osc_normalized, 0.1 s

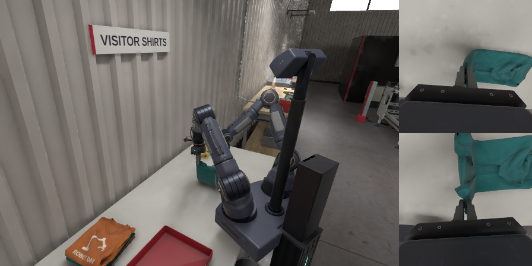R 374 -12 177, 4 6 -100, 43 -90 -4, 6. L 512 53 177, -8 1 -100, 44 -90 -4, 4. Base. Camera -444 778 889, 73 -56 -39, -59 -81 4

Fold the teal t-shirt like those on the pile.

[-0.002, 0.001, 0.000, 0.009, 0.001, 0.005, 0.91, 0.000, 0.000, 0.000, 0.000, 0.000, 0.000, 1.00, 0.000, 0.000, 0.000]
